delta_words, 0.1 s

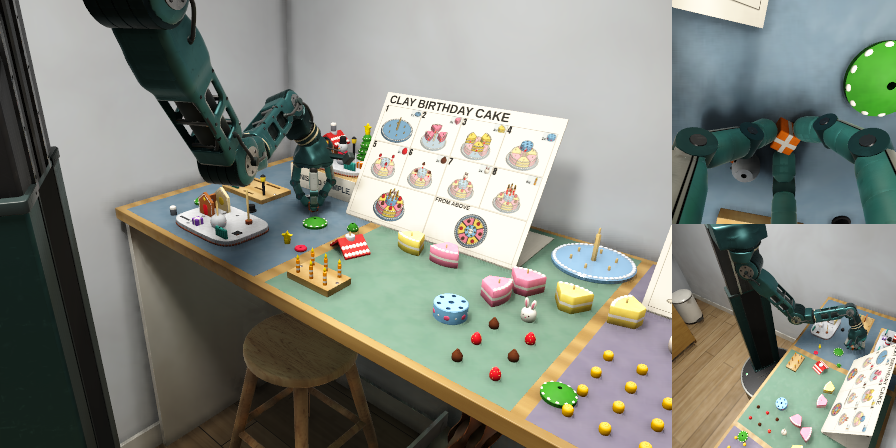R -53 475 1199, 0 100 0, -83 0 -56, 17, tips 0 -15 151, 15 9 152, -15 9 152. Base. Camera 498, 0 41 91, 100 0 0

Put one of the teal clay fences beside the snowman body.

R left 1 up 20 near 1 close 15t500502499i494496497m506497498 B500500500
